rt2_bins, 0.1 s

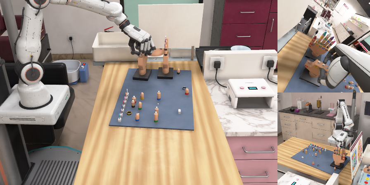R 600 285 132, 6 -2 -100, 97 -23 6, 13, tips 25 42 155, 26 87 157, 9 64 89, -14 61 79, -31 60 72. Base. Camera 714 -1308 823, -8 86 -50, 100 8 -2

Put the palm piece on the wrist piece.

0 127 128 131 128 128 128 227 128 127 128 128 130 128 128 128 128 128 128 128 128 128 128 128 128 128
